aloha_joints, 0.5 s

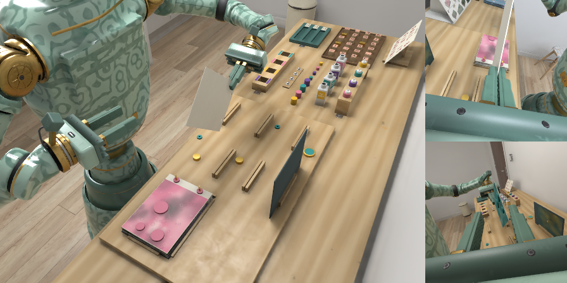R joints 8 48 19 130 148 -72 -25, 373 -210 369, 24 97 0, 97 -24 -1, 40. L joints 49 61 -43 113 145 -69 -41, 425 146 253, -1 -92 -39, -100 1 1, 1. Torso joints 325. Base. Camera 820 -576 813, -39 61 -69, 86 52 -3
[0.859, 1.065, -0.755, 1.978, 2.527, -1.201, -0.716, 0.01, 0.136, 0.844, 0.325, 2.263, 2.583, -1.261, -0.441, 0.36, 0.325, 0.000, 0.000, 0.000]

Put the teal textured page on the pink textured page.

[0.712, 0.796, -0.744, 2.110, 2.373, -0.814, -0.826, 0.00, 0.137, 0.846, 0.327, 2.265, 2.583, -1.259, -0.438, 0.36, 0.325, 0.000, 0.000, 0.001]
